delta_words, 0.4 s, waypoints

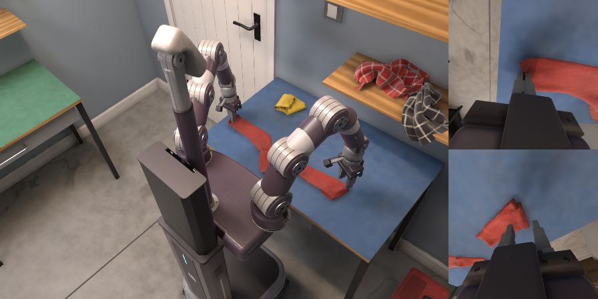R 355 1205 833, 0 100 0, 33 0 -94, 40. L -76 1279 1280, 4 100 -4, 73 -5 -68, 4. Base. Camera 2066, -7 76 65, 100 9 0

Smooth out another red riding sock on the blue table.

R right 0 tipaway 0 L left 5 away 9 close 2 B500500500
